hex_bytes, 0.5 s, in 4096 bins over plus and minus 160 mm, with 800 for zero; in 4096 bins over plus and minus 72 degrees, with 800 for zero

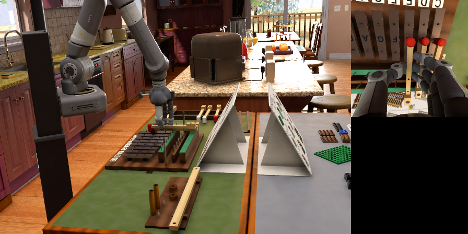R -86 517 1712, 2 100 7, 22 -7 97, 10, tips 0 -18 176, 30 15 178, 0 15 179, -30 15 179. Base. Camera 627, -2 27 96, 100 6 0

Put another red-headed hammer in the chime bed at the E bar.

7F57EC8EA800800800FFF800800800800800800800800800800800800800800800
